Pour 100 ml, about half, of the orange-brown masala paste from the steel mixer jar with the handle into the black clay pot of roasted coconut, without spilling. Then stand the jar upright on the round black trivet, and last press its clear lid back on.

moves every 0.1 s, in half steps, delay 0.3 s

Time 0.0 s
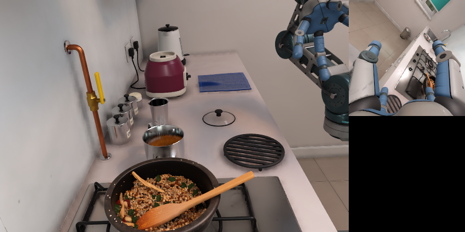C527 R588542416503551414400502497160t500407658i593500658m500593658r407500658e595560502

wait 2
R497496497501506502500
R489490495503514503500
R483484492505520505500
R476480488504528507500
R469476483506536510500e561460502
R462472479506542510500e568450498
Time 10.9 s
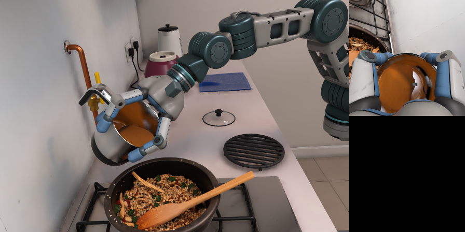C527 R466569376426554460441477578116t500445655i555500656m500580658r419500658e581529430

R502498500506500508500
R504498499508502510500
R504496499507502514500
R507496497507500514500
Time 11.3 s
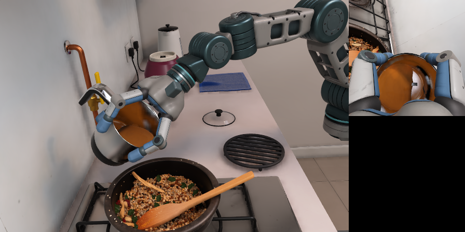C527 R466569376425553460442475577116t500445655i555500656m500580658r419500658e581528430

R504498501507500512500
R504498501507500512500
R506496499507500512500
R506494499506500510500
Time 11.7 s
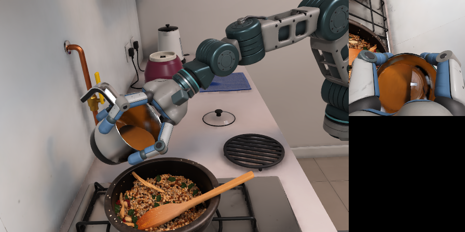C527 R466569376420547463445466576116t500445655i555500656m500580658r419500658e584527429

R504496501504500507500
R502500499504500507500
R504500499504500509500
R504498499504500509500
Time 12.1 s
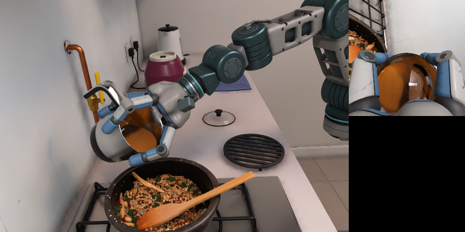C527 R467569376416542465448459575116t500445655i555500656m500580658r419500658e585526429

R504498501504500507500
R504498499505500505500
R504498499505500505500
R502496499504500507500
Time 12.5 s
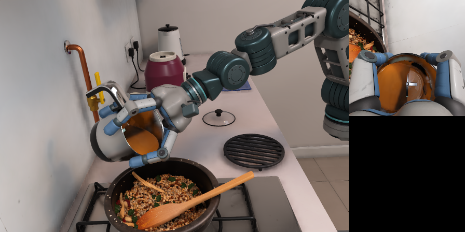C527 R467569376414538466451454574116t500445655i555500656m500580658r419500658e586526428

R502498500
R502498500501500502500
hold
hold
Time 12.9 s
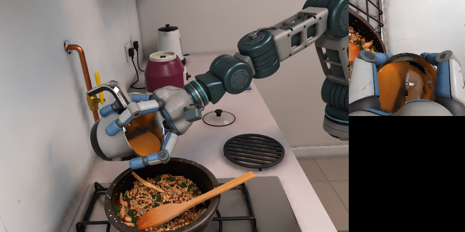C527 R467570375412535467453450572116t500445655i555500656m500580658r419500658e586526428

hold
hold
hold
R504494501
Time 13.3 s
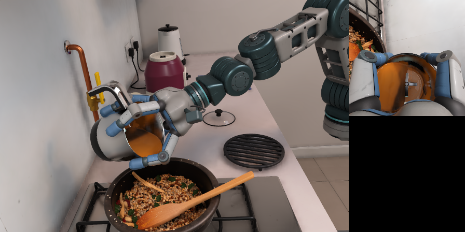C527 R467570375412534467453450572116t500445655i555500656m500580658r419500658e586526428

hold
hold
hold
hold
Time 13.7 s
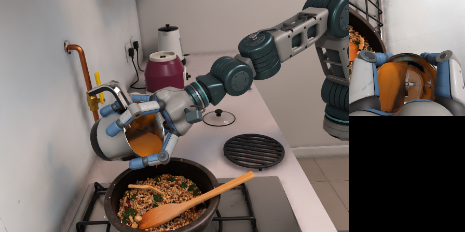C527 R468570375412534467453450572116t500445655i555500656m500580658r419500658e587526428

hold
hold
hold
hold
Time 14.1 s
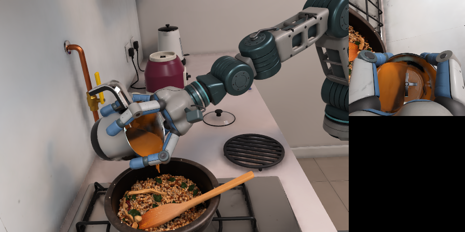C527 R468570375412534467453450572116t500445655i555500656m500580658r419500658e587526428

hold
hold
hold
hold
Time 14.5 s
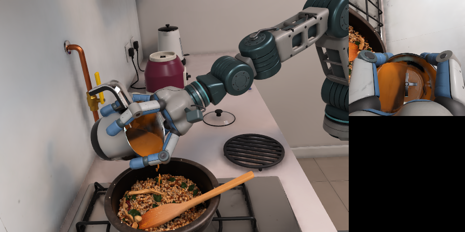C527 R468570375412534467453450572116t500445655i555500656m500580658r419500658e587526428

hold
hold
hold
hold
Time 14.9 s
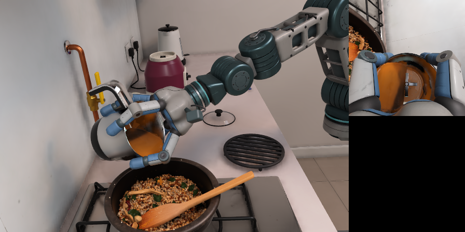C527 R468570375412534467453450572116t500445655i555500656m500580658r419500658e587526428

hold
hold
hold
hold
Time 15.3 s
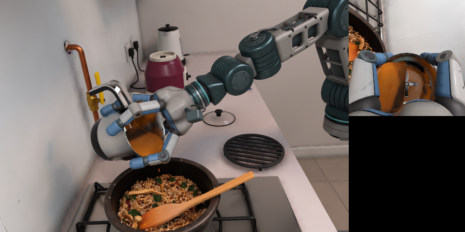C527 R468570375412534467453450572116t500445655i555500656m500580658r419500658e587526428

hold
hold
hold
hold
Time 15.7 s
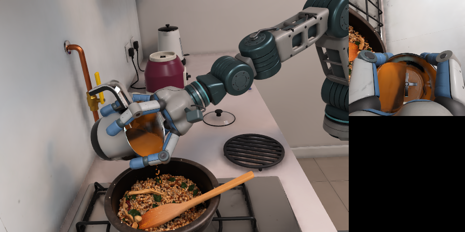C527 R468570375412534467453450572116t500445655i555500656m500580658r419500658e587526428

hold
hold
hold
hold
